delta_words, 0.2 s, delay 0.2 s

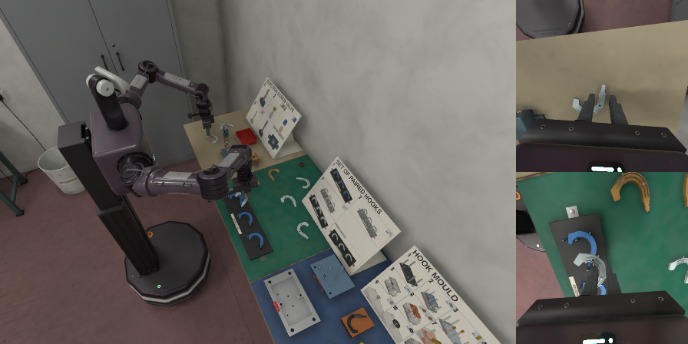R -59 1132 867, 0 100 -1, 95 0 31, 14. L -303 1168 1377, 0 100 0, -22 0 98, 26. Base. Camera 1207, 0 74 67, 100 0 0

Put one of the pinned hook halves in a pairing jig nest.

R left 28 down 3 away 37 ccw 20 close 14 L right 0 B500500500
